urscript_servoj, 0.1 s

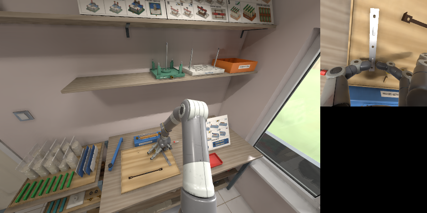R joints 24 46 18 104 -25 40 -109, 590 -66 43, -1 8 -100, -19 98 8, 11, tips 0 -18 157, 30 123 159, 0 16 160, -30 125 157. Torso joints 795. Base. Camera 26 131 886, 81 -25 -53, -29 -96 0
servoj([0.4118, 0.7991, 0.3130, 1.8084, -0.4404, 0.7001, -1.9093])
rq_move(237)
set_thumb([0.000, -0.018, 0.157])
set_index([0.030, 0.123, 0.159])
set_middle([0.000, 0.016, 0.160])
set_ring([-0.030, 0.125, 0.157])
set_torso([0.795])
set_base([0.000, 0.000, 0.0000])

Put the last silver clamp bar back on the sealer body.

servoj([0.4068, 0.8202, 0.3063, 1.8052, -0.4419, 0.6774, -1.8989])
rq_move(238)
set_thumb([0.000, -0.019, 0.157])
set_index([0.030, 0.125, 0.156])
set_middle([0.000, 0.015, 0.160])
set_base([0.000, 0.000, -0.0003])
